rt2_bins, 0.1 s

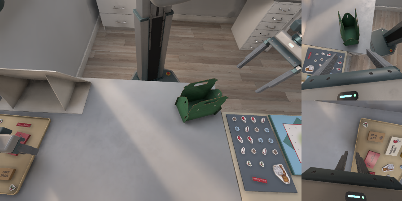R 451 -798 63, -1 1 -100, -48 -87 0, 33. L 575 94 213, -7 -41 -91, -99 17 0, 119. Base. Camera 726 -437 644, -43 24 -87, 42 91 4

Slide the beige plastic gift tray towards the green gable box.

0 128 127 128 128 128 128 190 128 128 128 128 128 128 17 128 128 128
